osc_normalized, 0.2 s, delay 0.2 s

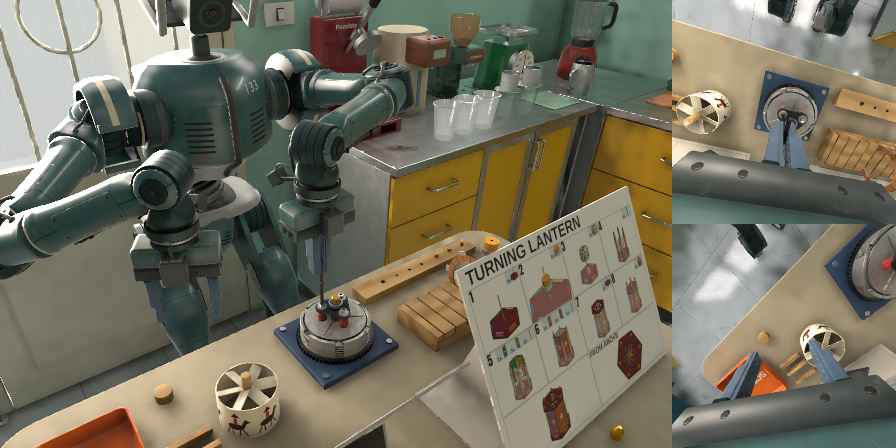R 471 -246 976, 0 1 -100, 50 86 1, 68. L 496 -35 983, 0 0 -100, -3 100 0, 5. Base. Camera 1049 -415 1456, -69 52 -51, 60 80 1

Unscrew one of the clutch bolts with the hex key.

[0.000, 0.000, 0.000, 0.000, 0.000, 0.000, -0.23, 0.006, -0.016, 0.000, 0.008, 0.006, 0.404, 1.00, 0.000, 0.000, 0.000]
